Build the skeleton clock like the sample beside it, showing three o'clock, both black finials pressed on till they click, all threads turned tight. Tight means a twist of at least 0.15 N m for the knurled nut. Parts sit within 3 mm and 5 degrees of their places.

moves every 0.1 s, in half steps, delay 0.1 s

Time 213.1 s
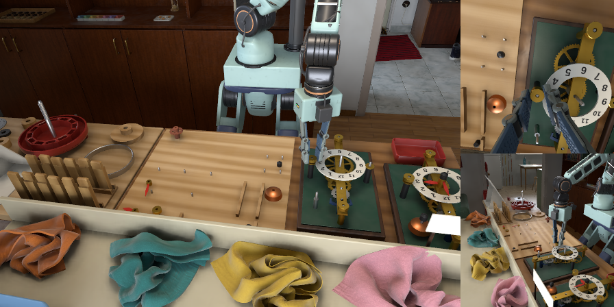C538 R546644434501600500598499519024e561531508

R500500500500500500500
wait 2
R500500500500528500500
R500500500500552500500
R500500500500540500500
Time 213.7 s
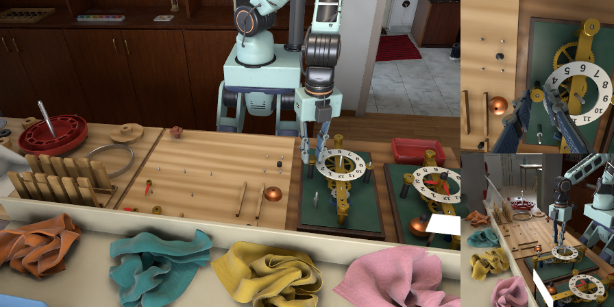C538 R546644434500600500600500510024e562532509

R500500500500514500500
hold
hold
R498500499500500500511
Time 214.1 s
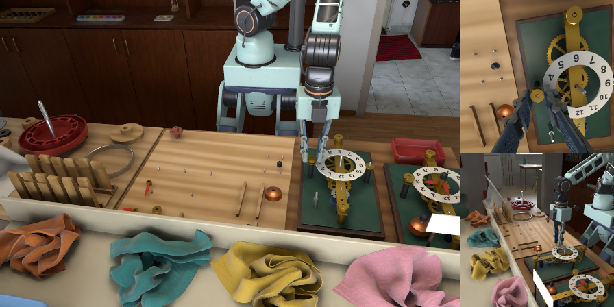C538 R546644434500600500600500492022e564533509

hold
hold
hold
R496490499500496500500
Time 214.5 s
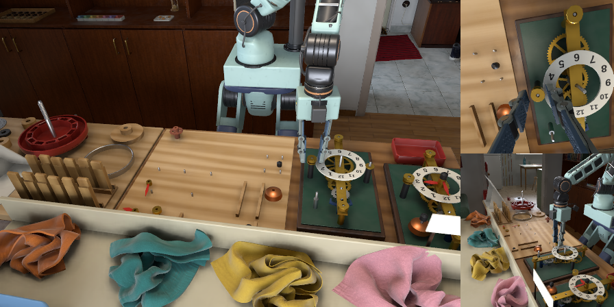C538 R546644434500600500600500492034e564533509

R488472497500488500500
R465464491500470500500
R432472484500442500500
R407484477500422500504
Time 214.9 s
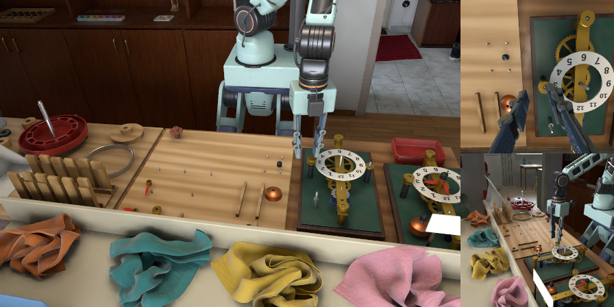C538 R543639433500600500600500503034e560530509

R398492476500416500500
R401498476500414500500
R401504476500414500500
R399506474500414500500
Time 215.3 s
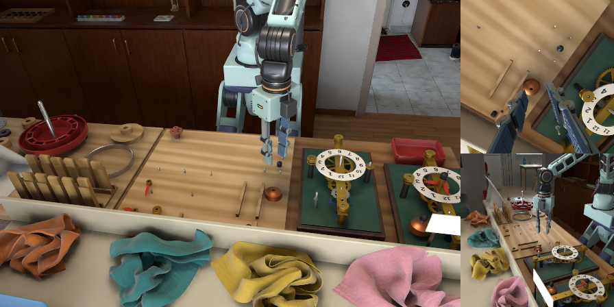C538 R519637427500600500574499567038e546527502

R401508476500416500500
R401510476498416499500
R403512477498416499500
R400514477499414502500e436522470
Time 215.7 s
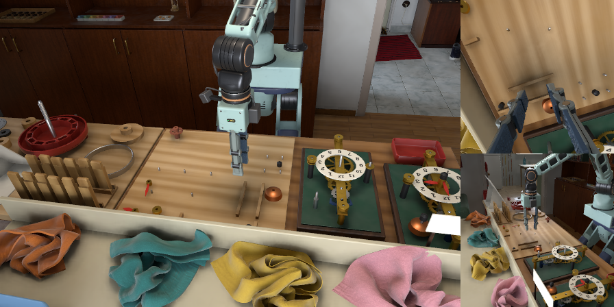C538 R500639422501600501527499596038e530529494

R403516477499416502500
R406518476498416499500
R401520476498416499500
R401522476499416502500
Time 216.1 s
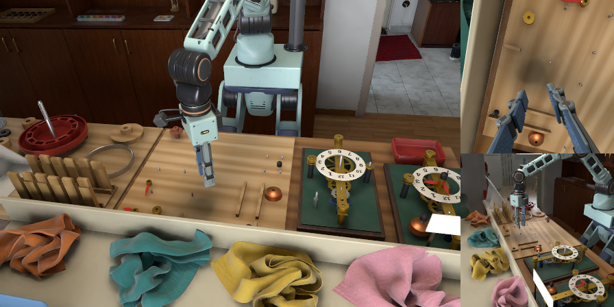C538 R475643416501600501456500590038e514535487

R406524476499418502500
R406530476497420501500
R407536477498422499500
R424538481500434500500
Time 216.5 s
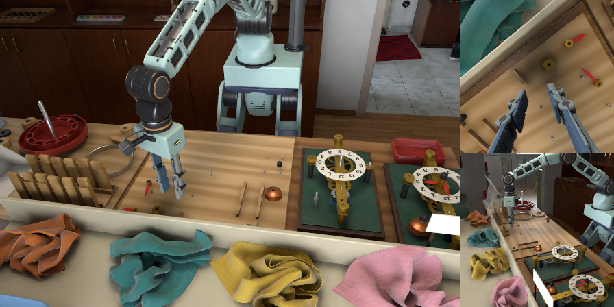C538 R454649411501600500412500548038e496545482

R450538489499454502500
R476530493497476501500
R489514498497492501500
R497502498499498502500
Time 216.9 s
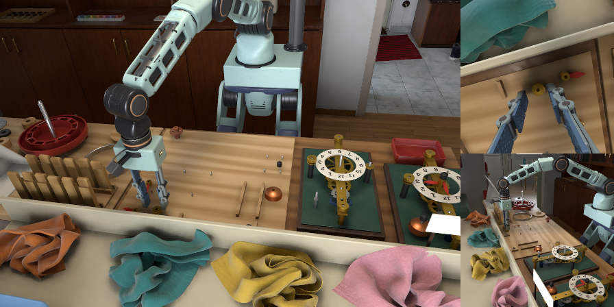C538 R445655408501600501402501521038e486556480

R500498500
hold
R500506500
R500518500
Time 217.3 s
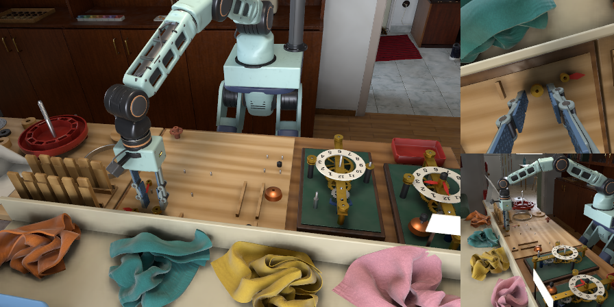C538 R444656408500600500402500520038e486556480

R502526501
R502524501
R500516500500500500475
R500508500
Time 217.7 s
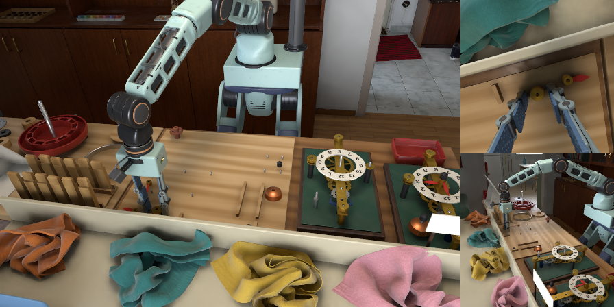C538 R445661408500600500402500520038e485558479

hold
hold
hold
hold
